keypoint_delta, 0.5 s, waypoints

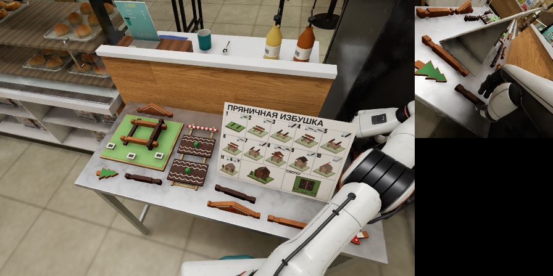R 513 782 513, 14 98 13, -96 10 26, 26, tips 21 43 176, 33 90 178, 9 90 178, -14 57 94, -31 56 85. Base. Camera 837, -7 80 60, 100 9 0

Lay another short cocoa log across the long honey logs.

R500527500490501502510499497t500506500i500494500m500494500l500500500 B500500500
